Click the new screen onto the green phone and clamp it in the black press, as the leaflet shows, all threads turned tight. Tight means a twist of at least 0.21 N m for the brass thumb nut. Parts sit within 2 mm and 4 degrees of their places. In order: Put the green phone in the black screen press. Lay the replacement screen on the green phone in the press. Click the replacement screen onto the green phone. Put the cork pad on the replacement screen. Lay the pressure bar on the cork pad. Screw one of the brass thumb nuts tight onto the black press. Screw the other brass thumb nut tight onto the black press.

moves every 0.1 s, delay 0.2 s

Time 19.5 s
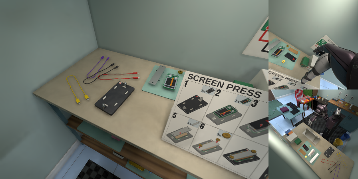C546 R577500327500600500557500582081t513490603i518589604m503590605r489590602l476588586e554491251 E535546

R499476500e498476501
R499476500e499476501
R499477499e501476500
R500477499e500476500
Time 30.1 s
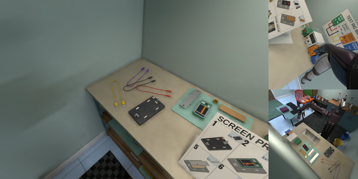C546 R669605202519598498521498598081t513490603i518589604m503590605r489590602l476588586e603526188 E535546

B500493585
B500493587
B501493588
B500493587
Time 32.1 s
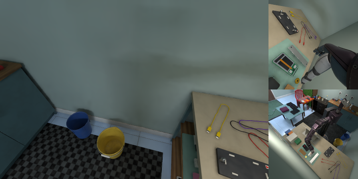C546 R669605202519598498521498598081t513490603i518589604m503590605r489590602l476588586e604526190 E535546

hold
hold
hold
hold
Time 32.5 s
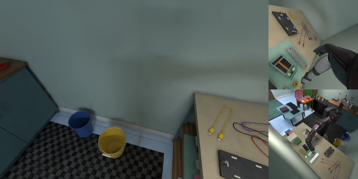C546 R669605202519598498521498598081t513490603i518589604m503590605r489590602l476588586e604526191 E535546

R499501501
R499505501e500505500
R499512500e500511500
R499519500e500519500
R499525500e501524500
R499530501e501528499
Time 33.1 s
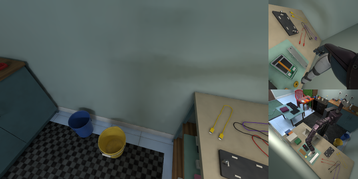C546 R669605202519598498521498598081t513490603i518589604m503590605r489590602l476588586e604527191 E535546

R499529501e501527499
R499526501e500525500
R499525500e500524500
R499523500e500523500
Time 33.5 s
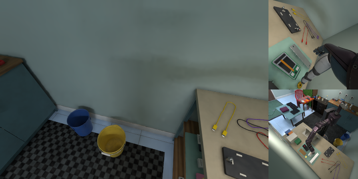C546 R669607202519598498521498598081t513490603i518589604m503590605r489590602l476588586e605528190 E535546

R499524500e500523500
R499523501e500523500
R499523501e500523500
R499523501e500523500
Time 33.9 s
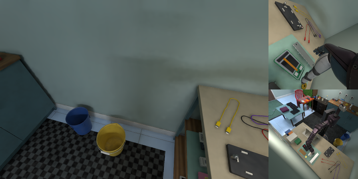C546 R669607202519598498521498598081t513490603i518589604m503590605r489590602l476588586e605528190 E535546

R499523500e500523500
R499521500e499521501
R499516500e499518501
R499509501e499511501
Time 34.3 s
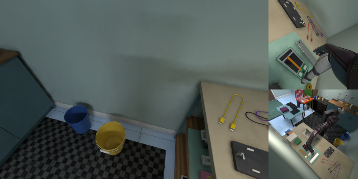C546 R669607202519598498521498598081t513490603i518589604m503590605r489590602l476588586e605528190 E535546

hold
hold
hold
hold
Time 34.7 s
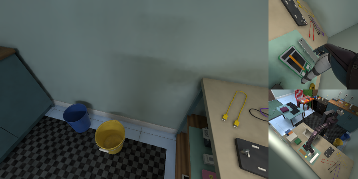C546 R669604202519598498521498598081t513490603i518589604m503590605r489590602l476588586e604526191 E535546

hold
E497500
E482500
E457499
E426498
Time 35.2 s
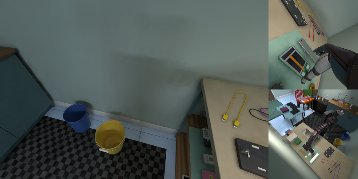C546 R669605202519598498521498598081t513490603i518589604m503590605r489590602l476588586e604526191 E535546

E395498
E368497
E349497
E339497
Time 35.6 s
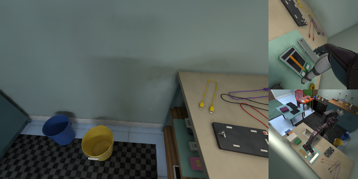C545 R671605245519598503496498600081t513490603i518589604m503590605r489590602l476588586e611526218 E521545

E337497
E344497
E359497
E383498
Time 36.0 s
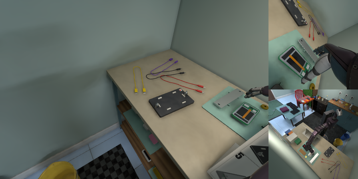C545 R626605346514598514436498577081t513490603i518589604m503590605r489590602l476588586e595527288 E483545

E413498
E447499
hold
hold
